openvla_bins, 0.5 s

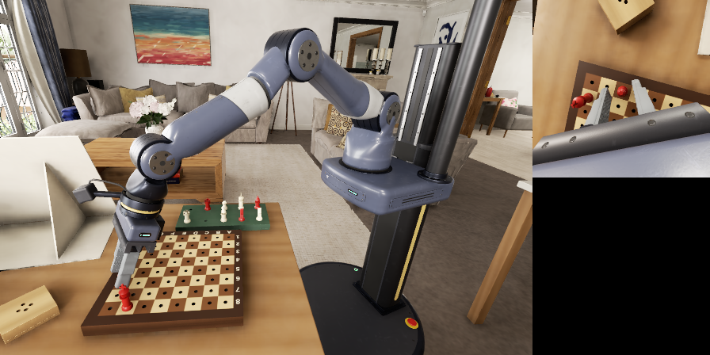R -263 172 476, -34 93 14, -60 -33 73, 36. Base. Camera 1182, 4 -92 -39

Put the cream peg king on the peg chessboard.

158 100 148 128 152 137 83 128 128 128
